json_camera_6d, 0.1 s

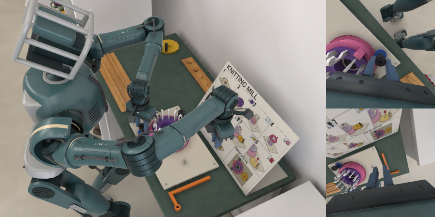R 177 109 1138, 0 67 75, 29 71 -64, 14. L -84 69 1379, 0 67 75, -84 -40 36, 29. Base. Camera 1143, 0 -67 -74
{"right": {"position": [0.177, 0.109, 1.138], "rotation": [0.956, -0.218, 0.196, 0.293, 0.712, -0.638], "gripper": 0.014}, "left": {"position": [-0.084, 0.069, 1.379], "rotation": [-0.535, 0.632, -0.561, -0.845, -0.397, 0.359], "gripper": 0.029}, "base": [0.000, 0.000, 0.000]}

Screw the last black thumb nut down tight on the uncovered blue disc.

{"right": {"position": [0.177, 0.110, 1.138], "rotation": [0.956, -0.218, 0.195, 0.293, 0.713, -0.638], "gripper": 0.014}, "left": {"position": [-0.084, 0.068, 1.379], "rotation": [-0.873, 0.366, -0.322, -0.487, -0.650, 0.584], "gripper": 0.000}, "base": [0.000, 0.000, 0.000]}
